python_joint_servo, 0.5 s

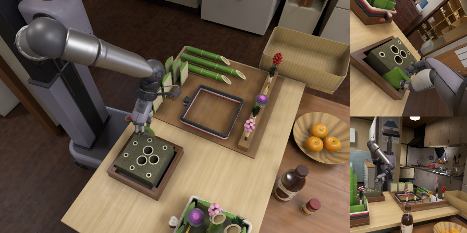R joints 134 26 25 108 104 80 -26, 447 -235 106, -1 -3 -100, -16 -99 3, 14, tips 12 26 104, 19 52 105, 5 53 105, -9 36 47. Torso joints 737. Base. Camera 720 -624 851, -22 52 -83, 94 33 -4
arm.servo_j([2.332, 0.447, 0.443, 1.883, 1.820, 1.395, -0.454])
arm.gripper.move(0.014)
arm.move_thumb(0.012, 0.026, 0.104)
arm.move_index(0.019, 0.052, 0.105)
arm.move_middle(0.005, 0.053, 0.105)
arm.move_ring(-0.009, 0.036, 0.047)
torso.move(0.737)
base.move(0.000, 0.000, 0.000)

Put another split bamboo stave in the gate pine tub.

arm.servo_j([2.369, 0.443, 0.466, 1.841, 1.919, 1.475, -0.437])
arm.gripper.move(0.018)
arm.move_thumb(0.012, 0.024, 0.104)
arm.move_index(0.020, 0.055, 0.105)
arm.move_middle(0.005, 0.054, 0.105)
arm.move_ring(-0.009, 0.034, 0.055)
